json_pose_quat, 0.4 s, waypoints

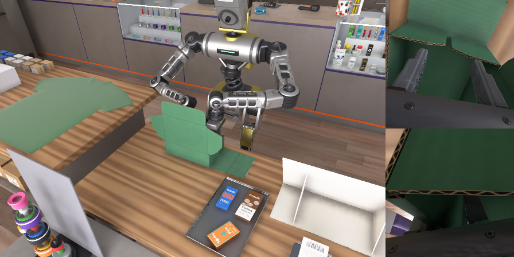R 456 -144 34, 51 -22 -83, 2 97 -24, 30. L 449 95 109, 0 0 -100, 100 6 0, 57. Base. Camera 1355 515 892, -70 -42 -58, -48 87 -4
{"right": {"position": [0.456, -0.144, 0.034], "rotation": [0.262, -0.022, 0.957, -0.120], "gripper": 0.030}, "left": {"position": [0.449, 0.095, 0.109], "rotation": [0.001, 0.687, 0.726, 0.001], "gripper": 0.057}, "base": [0.000, 0.000, 0.000]}

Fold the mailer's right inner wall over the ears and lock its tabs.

{"right": {"position": [0.455, -0.141, 0.034], "rotation": [0.273, 0.011, 0.962, -0.010], "gripper": 0.007}, "left": {"position": [0.450, 0.137, 0.120], "rotation": [0.003, 0.532, 0.847, 0.001], "gripper": 0.000}}
